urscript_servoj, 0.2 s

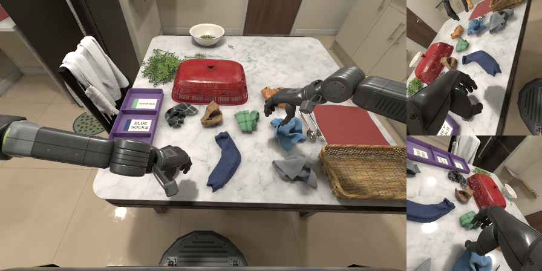R joints 89 62 -99 101 88 -42 -1, 502 -254 179, 0 0 -100, 77 64 0, 44, tips 15 18 124, 21 76 125, 4 77 125, -12 77 122, -27 79 109. L joints 84 45 -111 134 39 -58 63, 315 79 117, -7 6 -100, -73 67 9, 35, tips 15 -22 124, 21 -72 125, 4 -72 125, -13 -73 122, -28 -75 109. Torso joints 320. Base. Head 0 52. Camera 78 -1 643, 60 0 -80, 0 -100 0
servoj([1.5553, 1.0850, -1.7292, 1.7594, 1.5307, -0.7350, -0.0211]) # right
rq_move(139) # right
set_thumb([0.015, 0.018, 0.124]) # right
set_index([0.021, 0.076, 0.125]) # right
set_middle([0.004, 0.077, 0.125]) # right
set_ring([-0.012, 0.077, 0.122]) # right
set_little([-0.027, 0.079, 0.109]) # right
servoj([1.4719, 0.7816, -1.9342, 2.3456, 0.6837, -1.0083, 1.0939]) # left
rq_move(162) # left
set_thumb([0.015, -0.022, 0.124]) # left
set_index([0.021, -0.072, 0.125]) # left
set_middle([0.004, -0.072, 0.125]) # left
set_ring([-0.013, -0.073, 0.122]) # left
set_little([-0.028, -0.075, 0.109]) # left
set_torso([0.320])
set_base([0.000, 0.000, 0.0000])
set_head([0.0008, 0.9063])

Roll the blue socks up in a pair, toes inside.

servoj([1.5556, 1.0855, -1.7287, 1.7595, 1.5322, -0.7353, -0.0220]) # right
set_ring([-0.012, 0.076, 0.122]) # right
set_little([-0.027, 0.078, 0.109]) # right
servoj([1.4274, 0.6238, -1.9035, 2.2549, 0.6914, -1.0736, 1.1599]) # left
rq_move(160) # left
set_index([0.021, -0.071, 0.125]) # left
set_middle([0.004, -0.071, 0.125]) # left
set_little([-0.028, -0.074, 0.109]) # left
set_head([-0.0015, 0.9043])
